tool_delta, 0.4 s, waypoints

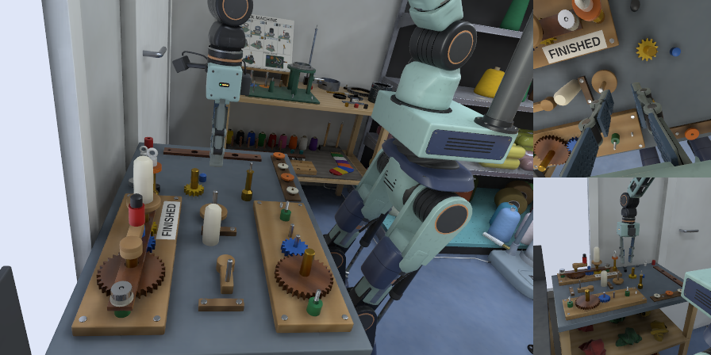R -59 310 685, 0 100 -1, -14 1 99, 31. Base. Camera 447, 7 46 89, 99 -15 0

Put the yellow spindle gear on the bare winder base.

R538560532499500499501 B500500500
